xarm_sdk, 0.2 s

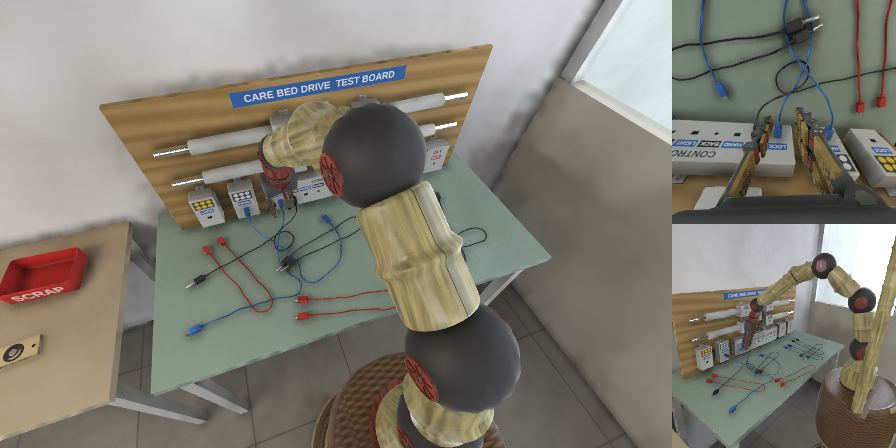R 680 129 943, 26 4 -96, -12 99 1, 36. Base. Head -19 52. Camera 45 167 1643, 58 -20 -79, -32 -95 0
arm.set_servo_cartesian([680.4, 129.4, 943.2, 179.3, 15.4, -173.1])
arm.set_gripper_position(232)
base.move(0.0, 0.0, 0.0)
head.move(-19.0, 51.9)

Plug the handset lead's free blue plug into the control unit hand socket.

arm.set_servo_cartesian([673.8, 64.3, 943.2, 179.9, 15.2, -169.5])
base.move(0.2, 0.0, 0.0)
